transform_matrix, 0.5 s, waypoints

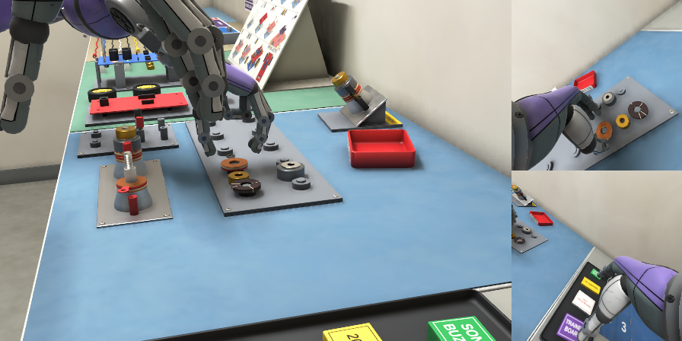R 450 -316 210, 0 0 -100, 100 0 0, 96, tips 15 -12 123, 21 106 124, 4 106 125, -13 107 122. L 599 102 42, 0 0 -100, -100 1 0, 47, tips 15 -16 124, 24 -78 125, 6 -77 125, -10 -40 66. Base. Camera 457 -708 302, 20 92 -34, 97 -22 -4
right matrix: -0.001 1.000 0.000 0.450 1.000 0.001 0.000 -0.316 0.000 0.000 -1.000 0.210; gripper: 0.096; thumb: 0.015 -0.012 0.123; index: 0.021 0.106 0.124; middle: 0.004 0.106 0.125; ring: -0.013 0.107 0.122
left matrix: -0.013 -1.000 0.000 0.599 -1.000 0.013 -0.002 0.102 0.002 0.000 -1.000 0.042; gripper: 0.047; thumb: 0.015 -0.016 0.124; index: 0.024 -0.078 0.125; middle: 0.006 -0.077 0.125; ring: -0.010 -0.040 0.066
base: 0.000 0.000 0.000

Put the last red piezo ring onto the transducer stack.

left matrix: -0.013 -1.000 0.000 0.598 -1.000 0.013 -0.002 0.101 0.002 0.000 -1.000 0.018; middle: 0.006 -0.078 0.125
